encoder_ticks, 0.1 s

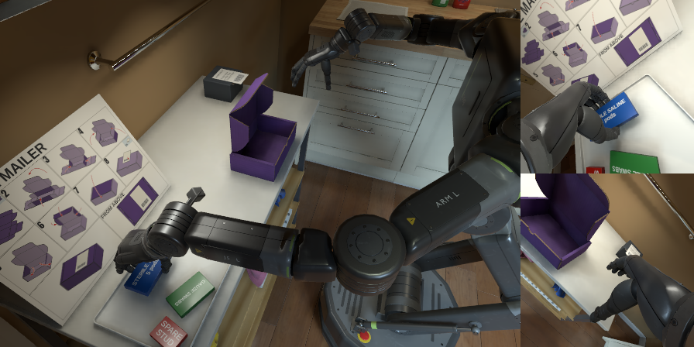R joints 52 59 -50 120 51 -71 39, 470 -230 958, 5 1 -100, 97 25 5, 96, tips 15 -9 124, 21 102 125, 4 103 126, -13 103 121, -27 101 104. L joints 69 50 -69 49 79 -47 -4, 635 480 873, 0 0 -100, -100 0 0, 50, tips 16 -13 124, 21 -78 125, 4 -78 125, -12 -78 121, -28 -90 109. Torso joints 309. Base. Camera 290 770 1539, 23 -67 -70, -94 -35 2
2640,2722,1481,3417,2628,1235,2491,96,15,-9,124,21,102,125,4,103,126,-13,103,121,-27,101,104,2836,2612,1269,2602,2947,1518,2001,50,16,-13,124,21,-78,125,4,-78,125,-12,-78,121,-28,-90,109,309,0,0,2048

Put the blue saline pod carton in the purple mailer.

2639,2722,1480,3417,2628,1236,2491,96,15,-8,125,21,102,125,4,103,126,-13,102,121,-28,102,104,2877,2680,1236,2794,2878,1459,2167,35,16,-26,123,21,-71,124,4,-74,125,-12,-75,121,-28,-90,109,309,0,0,2048
